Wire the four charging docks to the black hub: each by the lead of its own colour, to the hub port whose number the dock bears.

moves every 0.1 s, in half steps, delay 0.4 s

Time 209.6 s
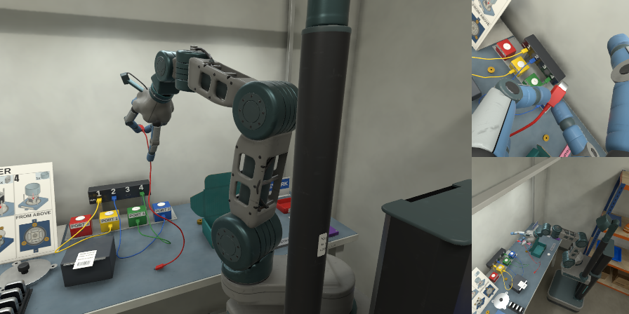C516 R429538456450566556579509561008t500488655i598500656m500515658r403500656e514512370

R454612531492510493500
R457614533493512491500
R455614532493510491500
R456610530495510492500
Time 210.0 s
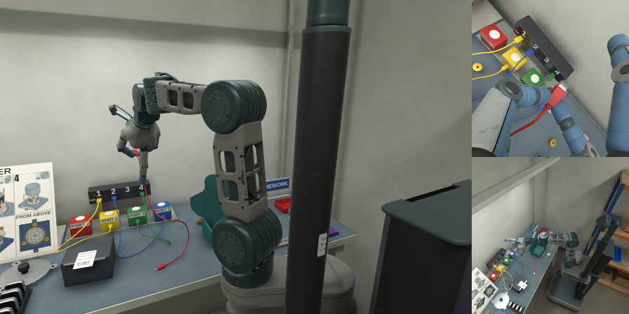C516 R418564467462574556586505551008t500488655i598500656m500515658r403500656e496513383

R462594530496510494500
R468576528495508496500
R476560529
R480550529
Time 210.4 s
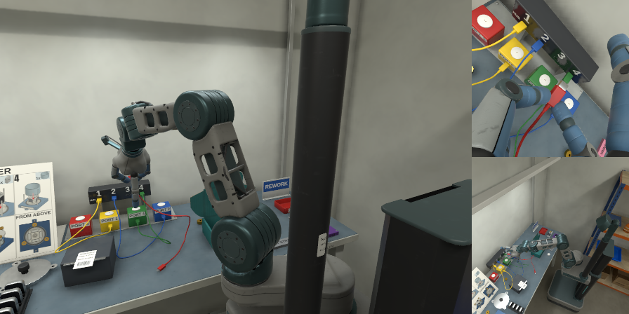C516 R409589474473579554590501543008t500488655i598500656m500515658r403500656e480519395

R483538528
R488530525
R493516517
R498504506
